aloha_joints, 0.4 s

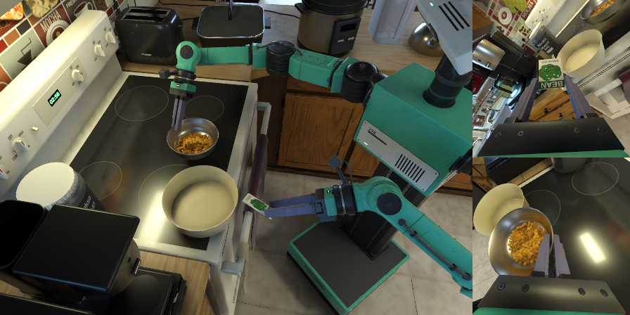R joints 82 74 -81 39 -51 77 -51, 535 -491 1016, 55 41 -73, 28 -91 -31, 7. L joints 75 46 -64 123 -139 52 5, 499 -50 1093, 76 -57 -31, -61 -46 -64, 54. Torso joints 735. Camera 740 196 1705, -33 -53 -78, -83 56 -4
[1.309, 0.799, -1.124, 2.146, -2.418, 0.900, 0.086, 0.68, 1.438, 1.295, -1.409, 0.686, -0.886, 1.348, -0.883, 0.08, 0.735]

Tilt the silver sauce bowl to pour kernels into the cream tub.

[1.358, 0.703, -1.245, 1.988, -2.486, 0.659, -0.151, 0.61, 1.555, 1.201, -1.383, 0.709, -0.984, 1.305, -0.795, 0.00, 0.735]
